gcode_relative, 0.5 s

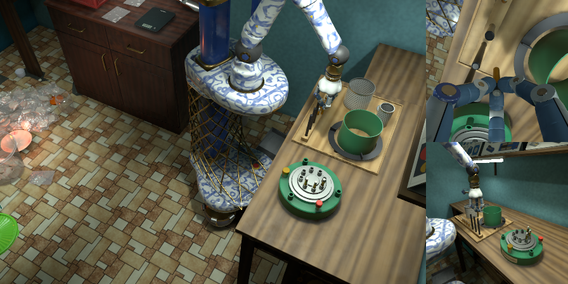R 383 143 193, 0 1 -100, 95 32 1, 3, tips 0 -10 146, 8 5 146, -9 4 146. Base. Camera 1014 -939 1340, -51 40 -76, 62 78 0

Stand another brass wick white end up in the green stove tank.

G91 G1 X64.2 Y-114.7 Z14.8 A0.0 B-0.3 C-5.8 S0.0
